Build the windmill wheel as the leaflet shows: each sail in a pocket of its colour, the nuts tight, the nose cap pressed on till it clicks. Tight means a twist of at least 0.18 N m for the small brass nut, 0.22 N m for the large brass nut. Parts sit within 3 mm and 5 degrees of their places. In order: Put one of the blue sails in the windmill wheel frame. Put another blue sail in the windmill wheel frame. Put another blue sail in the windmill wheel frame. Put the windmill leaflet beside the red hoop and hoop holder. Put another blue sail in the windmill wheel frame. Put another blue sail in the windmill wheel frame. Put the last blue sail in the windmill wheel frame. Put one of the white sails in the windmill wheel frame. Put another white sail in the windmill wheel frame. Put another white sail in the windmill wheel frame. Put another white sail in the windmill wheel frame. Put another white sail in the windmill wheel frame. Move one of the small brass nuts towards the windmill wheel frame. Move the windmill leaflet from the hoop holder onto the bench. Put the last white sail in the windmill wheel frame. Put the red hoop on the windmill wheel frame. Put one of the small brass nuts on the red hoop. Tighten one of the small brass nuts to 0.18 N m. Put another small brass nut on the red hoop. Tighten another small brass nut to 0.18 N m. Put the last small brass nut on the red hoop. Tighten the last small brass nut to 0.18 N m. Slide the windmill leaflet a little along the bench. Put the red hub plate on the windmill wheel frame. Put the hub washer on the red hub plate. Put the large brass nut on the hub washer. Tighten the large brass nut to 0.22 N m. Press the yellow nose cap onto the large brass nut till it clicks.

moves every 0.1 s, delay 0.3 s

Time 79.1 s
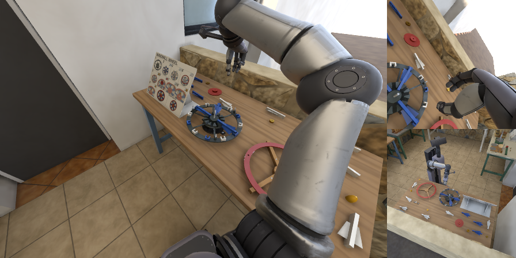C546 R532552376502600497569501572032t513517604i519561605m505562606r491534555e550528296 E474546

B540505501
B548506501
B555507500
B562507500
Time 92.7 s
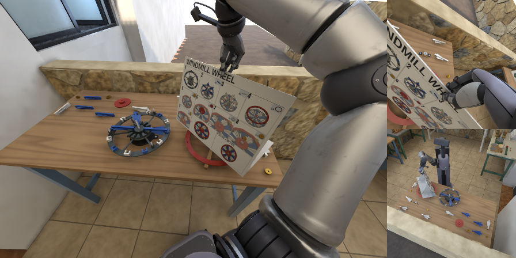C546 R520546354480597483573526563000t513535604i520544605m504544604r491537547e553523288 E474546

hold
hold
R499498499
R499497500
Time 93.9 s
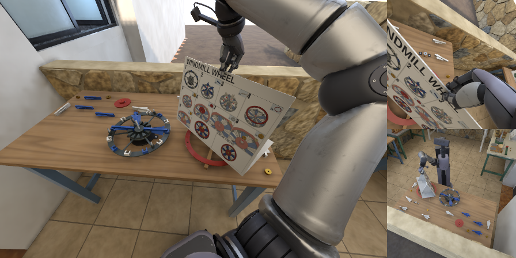C546 R519546354480597483573526563000t513535604i520544606m504544604r491537547e553524289 E474546

R501529499500501500500
R505528503
R510524508
R517519513
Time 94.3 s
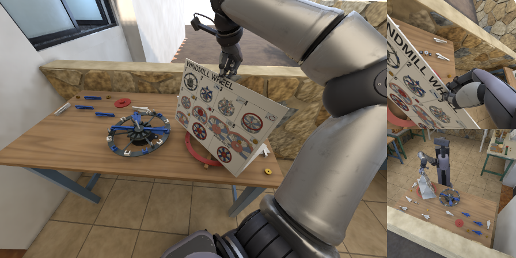C546 R520553354480597483573526563000t513535604i520544605m504544604r491537547e556525289 E474546

R521515516e510513507
R521513517
R519511516
R516510513t503532481i495482490
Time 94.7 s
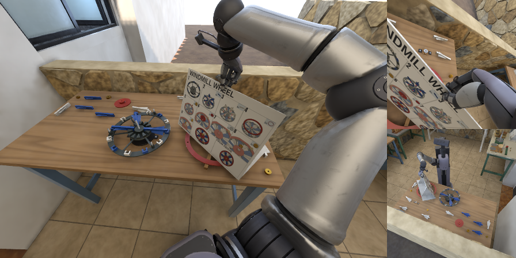C546 R523560357480597483574526563000t513535604i520544605m504544604r491537547e559527290 E474546

R512509510
R508505506
hold
hold
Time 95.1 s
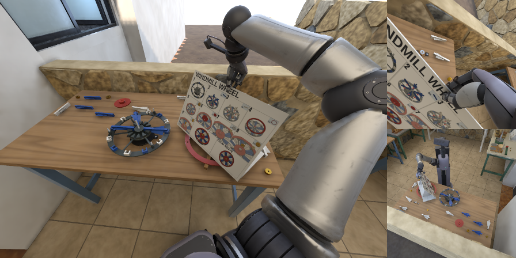C546 R530564363480597483574526562000t512535604i520544605m504545605r491537547e561531292 E474546

hold
R499499499
hold
Rt501517493i498490496m500492496
Rt501500500i500499500m500499500
Rt500499500i500502500m500501500
Rt500498500i499503500m500502500
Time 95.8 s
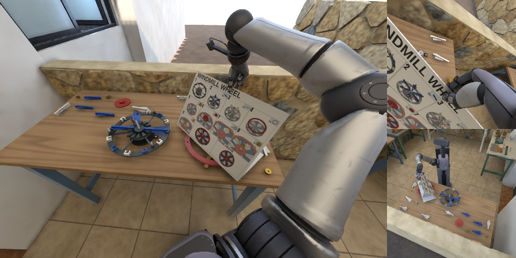C546 R531565364480597483574526562000t512535604i520545605m504545605r491537547e562532292 E474546

Rt500497499i499504499m500503499
Rt500492500i500508500m500508500r500499502
Rt500484500i500515499m500516499r500499504
Ri500513500m501518499r500499504
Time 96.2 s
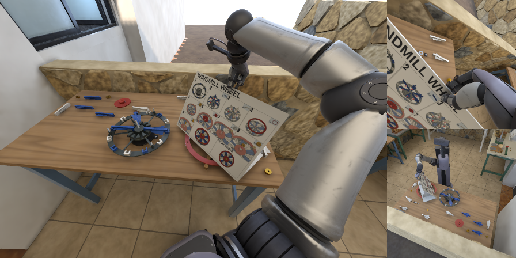C546 R531565364480597483574526562003t512532604i520548606m504548605r491537547e562532292 E474546

R500496499i500508500m501509500r500499505
R500489500m501501500r500499504
R501479501r500499504
R501470501m500498500
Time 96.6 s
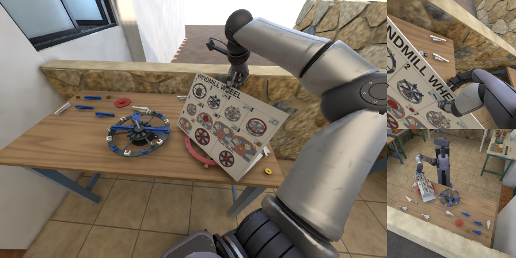C546 R531565364480597483574526563033t512518604i520562605m505565605r491535551e562532292 E474546

R501467501
R501468500
R500469500
R499467499
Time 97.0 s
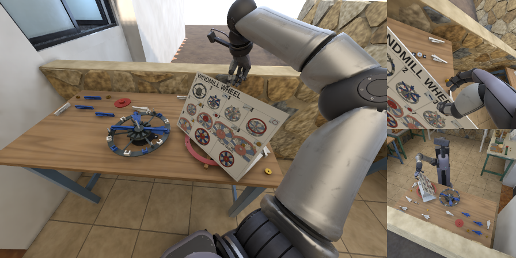C546 R532557364480597483574526562033t512516604i520563605m505563605r491534555e558529292 E474546

R499471499
R499480499e490498503
hold
hold
